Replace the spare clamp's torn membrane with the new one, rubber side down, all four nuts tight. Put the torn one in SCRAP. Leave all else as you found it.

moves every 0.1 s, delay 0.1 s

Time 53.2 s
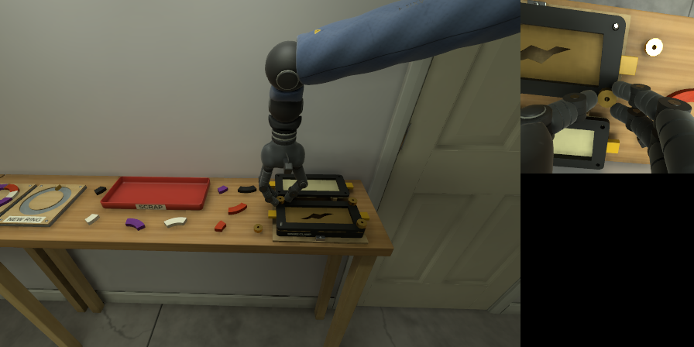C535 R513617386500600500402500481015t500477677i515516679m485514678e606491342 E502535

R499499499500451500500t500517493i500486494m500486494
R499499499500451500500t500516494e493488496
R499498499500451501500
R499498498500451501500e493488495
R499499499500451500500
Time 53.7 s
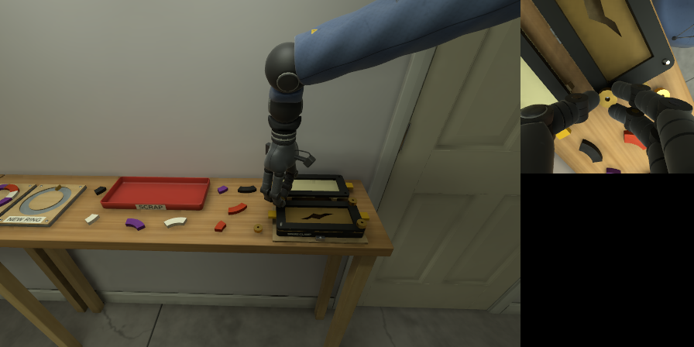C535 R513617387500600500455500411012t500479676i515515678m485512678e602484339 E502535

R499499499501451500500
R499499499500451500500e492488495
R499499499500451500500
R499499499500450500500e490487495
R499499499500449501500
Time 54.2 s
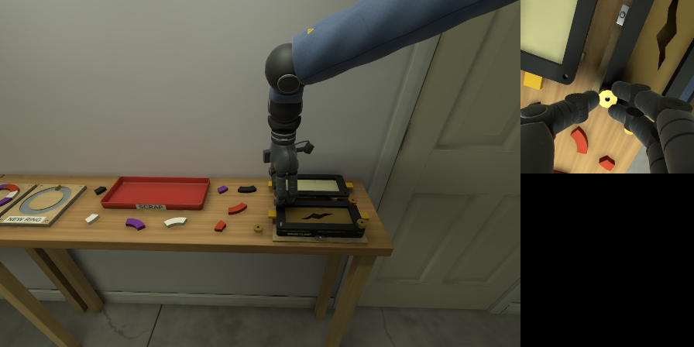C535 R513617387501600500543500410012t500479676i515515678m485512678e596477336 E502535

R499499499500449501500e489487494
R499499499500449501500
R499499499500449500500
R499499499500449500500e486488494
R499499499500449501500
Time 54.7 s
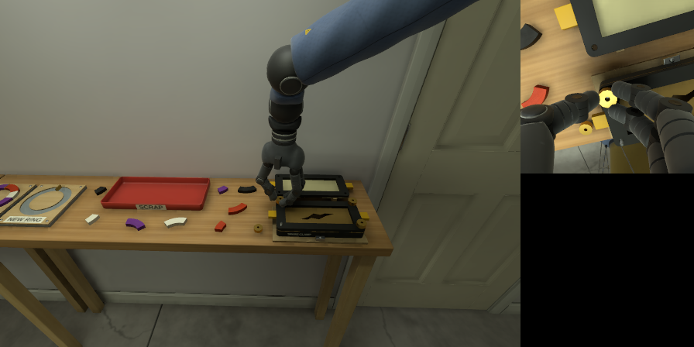C535 R513618387500600500598500483012t500479676i515515678m485512678e590469332 E502535

R498499498500449501500e486488493
R499500498501449501500
R498499498501449500500
R498499498500449500500e482489495
R499500499500448500500i500485494m500488495
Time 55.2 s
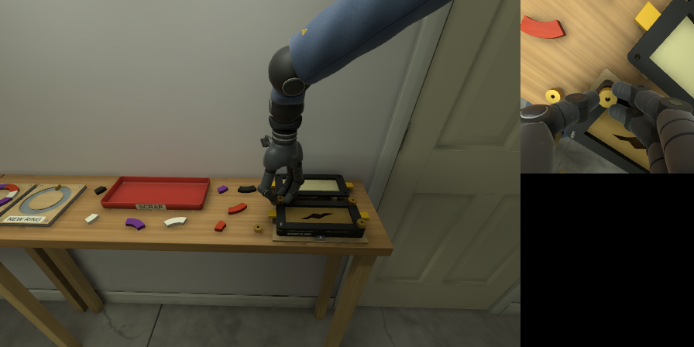C535 R513617386500600500572499570012t500480676i515515678m485512678e581462328 E502535

R499500499500456501500
R498499498500476500500e491496498
R498500498500493500500
R498500498
hold
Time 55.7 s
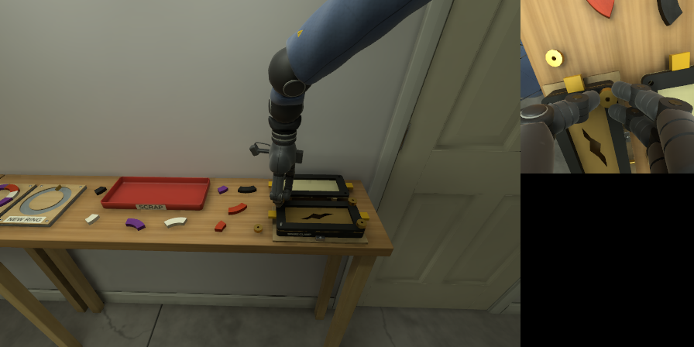C535 R513617387500600500529500596012t500479676i515515678m485513678e577459326 E502535

Rt500509497i500491497m500492498
R498499498t500501500i500498500m500499500e505506505
Rt500499500i500501500m500501500e510509507
Rt500497500i500502500m500502500e511510507
R498499499500508500500t500496499i500503499m500503499e518516510
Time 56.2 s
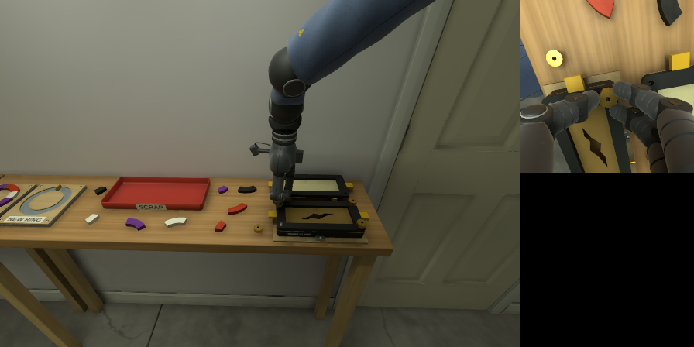C535 R513617386500600500529500596015t500478676i515517679m485515678e580461327 E502535

R498499499500528500500t500494500i500508500m500508500
R499499499500545500500t500496500i500509499m500510499
R499499499500551499500t500500501i500506500m500510500
R499499499500551499500i500502500m500504500
R498499500500551499500t500501500
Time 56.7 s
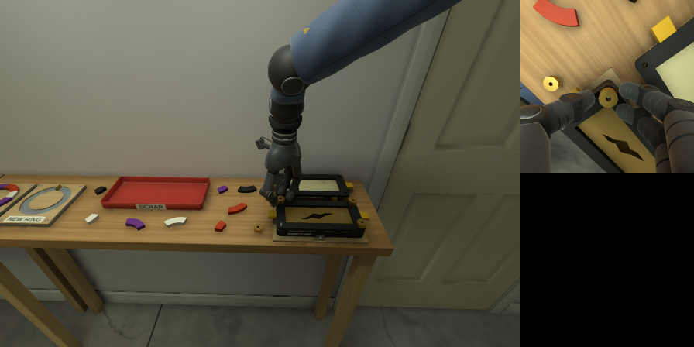C535 R513617386500600500581500559029t500473677i515525678m485525678e590469332 E502535

R499499500500551500500e513516510
R499499500500551500500m500499500
R499499499500551499500
R499499499500551499500e510516508
R499499499500550499500
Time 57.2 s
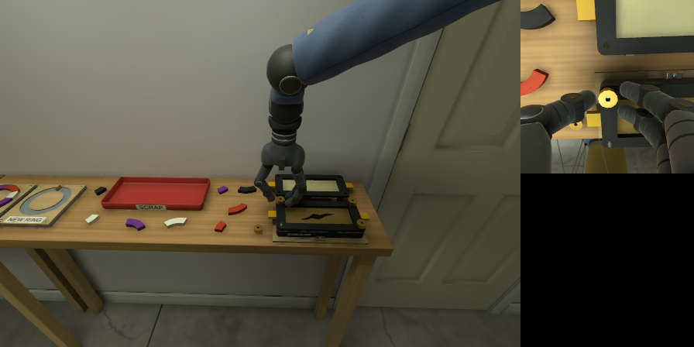C535 R513618387500600500595500468028t500474676i515525678m485525678e597478336 E502535

R499498499500549499500
R499499499500549500500e510515507
R500499499500549500500
R499499499500548499500
R499499499500549499500e506515507
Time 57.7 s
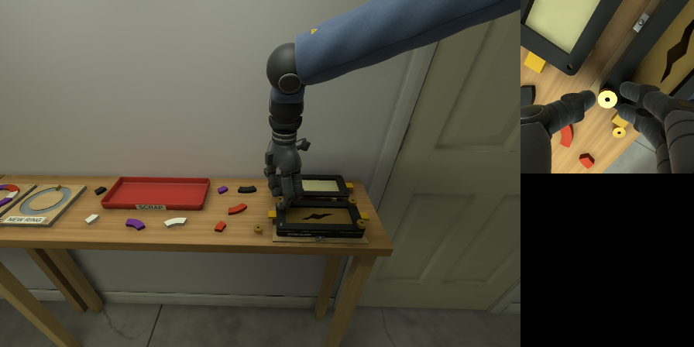C535 R513617387500600500533500406028t500474676i515525678m485525678e602485339 E502535

R499499499500549499500
R499499499500549500500e508514505
R500499499500548500500
R499498499500548499500
R499499499500549499500e505514506
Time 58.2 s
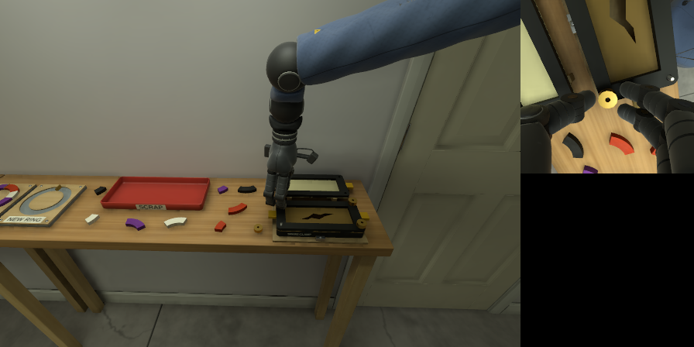C535 R513617386500600500446500416028t500474676i515525678m485525678e606492342 E502535

R499499499500549499500
R499499499500549500500e506513505
R499499498500549500500
R499499499500549500500
R499499499500548499500e504512504
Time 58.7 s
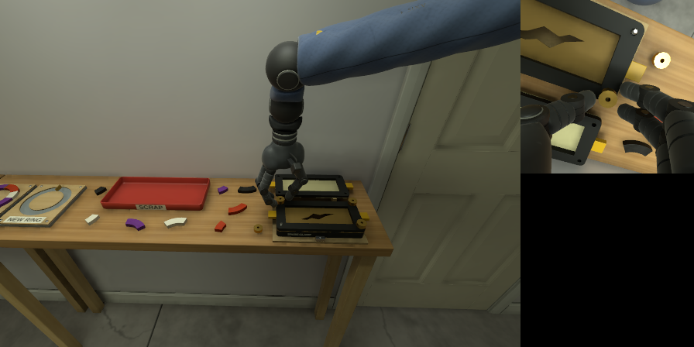C535 R513617386500600500400500491028t500474676i515525678m485525678e609499344 E502535

R499499499500548499500
R498498499500549500500e504512504
R499499499500549500500
R499499499500548500500e504512504
R499499499500533500500
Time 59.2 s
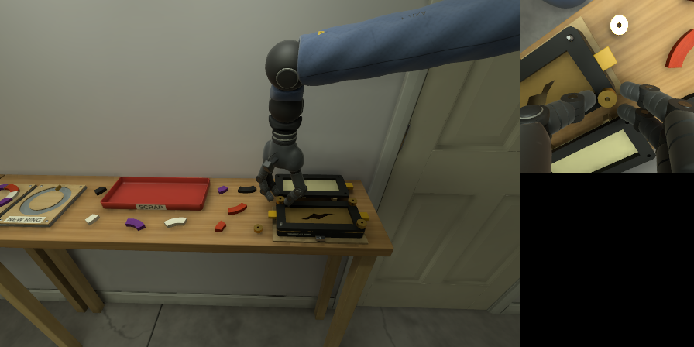C535 R513617386500600500431500573028t500474676i515525678m485525678e611504346 E502535

R498499499500513500500
R499499499
hold
Rt500502500i500497500m500498500
Rt500504500i500495500m500495500e498498499
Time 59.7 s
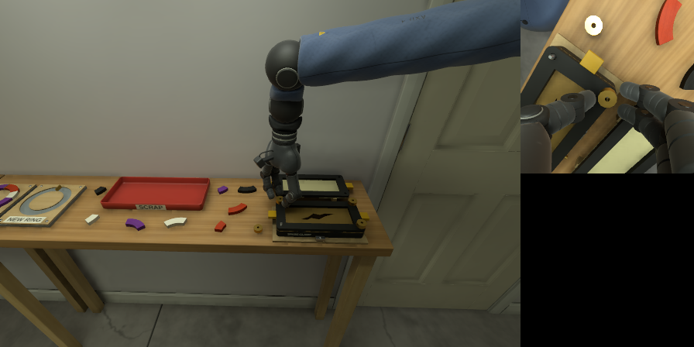C535 R513617386500600500448500585028t500474676i515524678m485524678e611504346 E502535

R499500499t500504500i500495500e497494498
Rt500504500i500495500m500495500e497495499
Rt500499500i500495500m500495500
Ri500495500m500495500
R499499499i500495500m500495500
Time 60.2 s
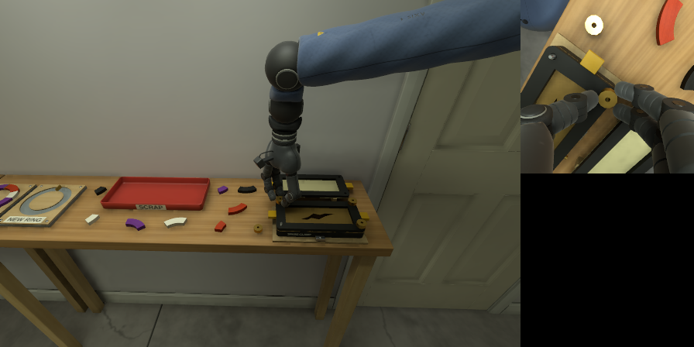C535 R513618386500600500447500585018t500476676i515517678m485517678e610502346 E502535

Ri500499500m500495500
Ri500499500m500499500
Rt500505498i500495498m500497498
R499499498500499499500t500511496i500491496m500492496
R499499498500485500500t500512496i500490496m500491496e495490497
R499499499500468500500i500490496
R499498499500457500500t500511496i500490496m500491497e495488496
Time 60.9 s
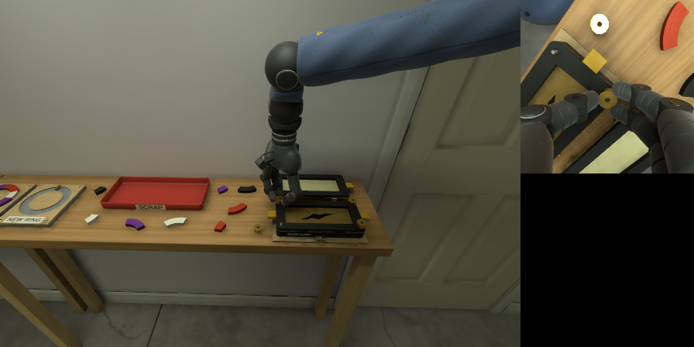C535 R513618386500600500429500571013t500479675i515515678m485515677e609498344 E502535

R499498499500453500500t500512496i500488496m500490496
R499498499500452500500m500489496e496489496
R499498499500453501500
R499499499500454500500t500513495e500498499
R499499499500454500500
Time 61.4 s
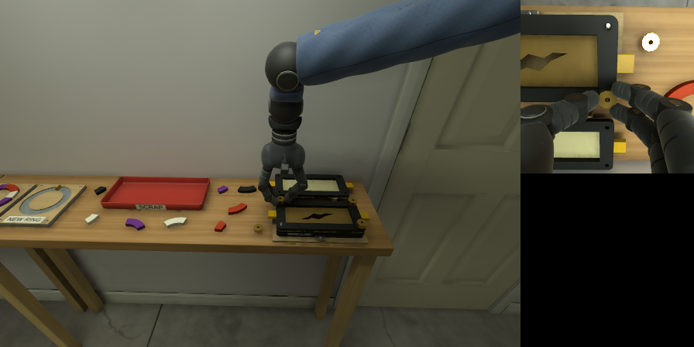C535 R513618386500600500400500492013t500479676i515514678m485514677e607493343 E502535

R499499499500453500500
R499499499500452501500e495490496
R499499499500451501500
R499499499500451500500
R499499499500451500500e492488496
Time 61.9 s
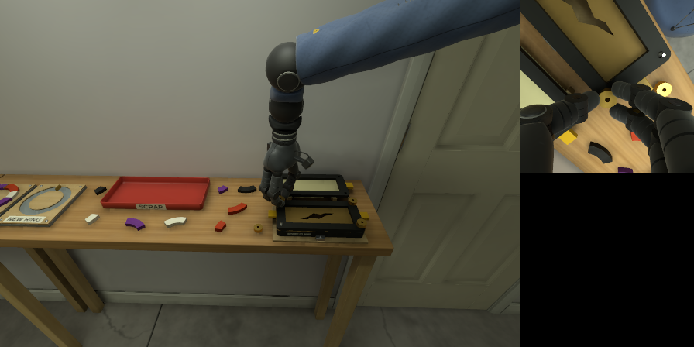C535 R513617387500600500444500417013t500479676i515514678m485514677e604488341 E502535

R499499498500451500500
R499499498500451501500
R499499499500451501500e493489495
R499499499500451501500
R499499498501451500500
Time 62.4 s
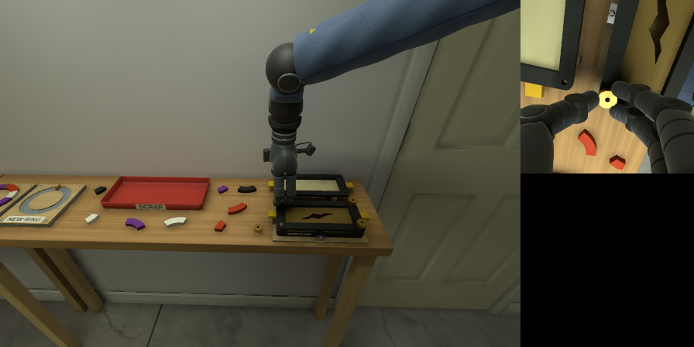C535 R513617387500600500531500405013t500479676i515514678m485514677e599480338 E502535

R499499498500452500500e491488495
R499499498500451500500
R499499499500449501500e489487495
R499499498500449501500
R499499498500449501500
